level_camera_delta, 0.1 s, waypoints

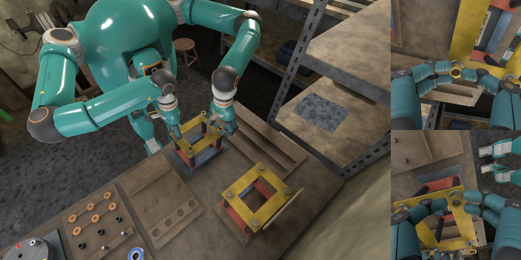R -104 569 418, 0 100 0, -42 0 91, 24, tips 0 -21 130, 12 20 131, -12 20 131. L 68 571 425, 1 100 0, -76 1 65, 11, tips 0 16 129, 12 -13 131, -12 -11 130. Base. Camera 705, -4 80 60, 100 5 0

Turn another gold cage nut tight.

R501500499500403500498t500503500i500498500m500498500 L500500499500604500489t500495497i500506497m500504498 B500500500
